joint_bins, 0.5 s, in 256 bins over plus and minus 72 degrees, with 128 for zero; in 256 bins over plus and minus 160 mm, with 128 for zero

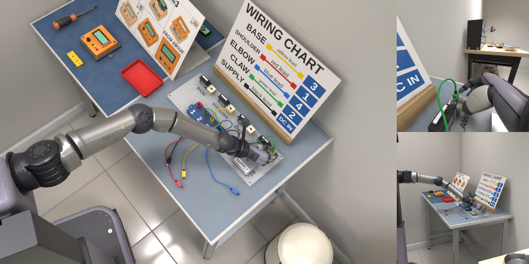R joints 66 70 -34 51 63 5 69, -38 -830 45, 15 -76 -63, -95 -29 12, 10, tips 15 24 104, 13 57 106, 5 37 62, -8 34 55. Torso joints 811. Base. Camera -394 -377 1286, 38 -18 -91, -38 -93 2

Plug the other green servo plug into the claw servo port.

178 131 100 147 91 139 143 94 127 125 127 128 129 128 128 128 129 128 128 128 128 128 128 128
